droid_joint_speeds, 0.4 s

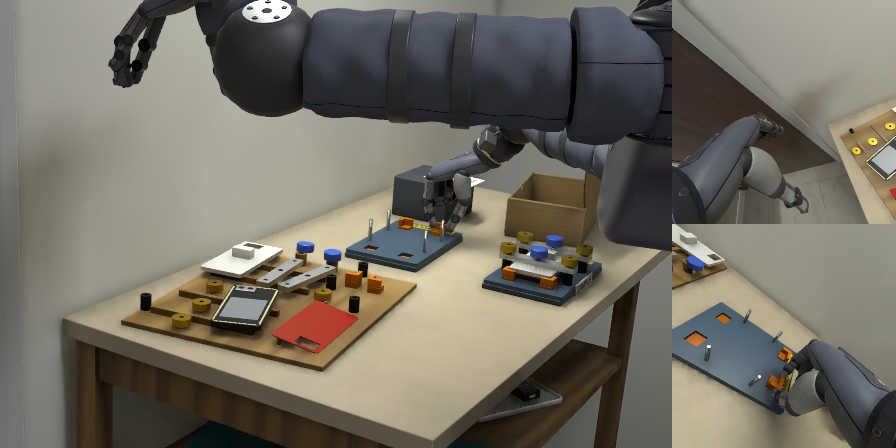R joints 1 45 33 63 62 -61 -38, 430 -676 35, 6 6 -100, 99 -16 5, 7, tips 16 31 124, 15 61 125, 7 45 63, -11 43 56, -22 42 51. L joints 86 13 -67 86 49 -97 62, 611 -3 357, 0 0 -100, -100 0 0, 96, tips 15 12 123, 21 -106 124, 4 -106 125, -13 -107 122, -28 -104 102. Torso joints 751. Base. Camera 72 1142 578, 28 -92 -29, -95 -30 6

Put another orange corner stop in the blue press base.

[0.02, 0.03, -0.12, 0.05, -0.17, 0.00, 0.14, 1.00, 0.000, 0.000, 0.000, 0.000, 0.000, 0.000, 0.000, 0.000, 0.000, 0.000, 0.000, 0.000, 0.000, 0.000, 0.000, 0.00, 0.00, 0.00, 0.00, 0.00, 0.00, 0.00, 0.00, 0.000, 0.000, 0.000, 0.000, 0.000, 0.000, 0.000, 0.000, 0.000, 0.000, 0.000, 0.000, 0.000, 0.000, 0.000, 0.000, 0.000, 0.000, 0.000]
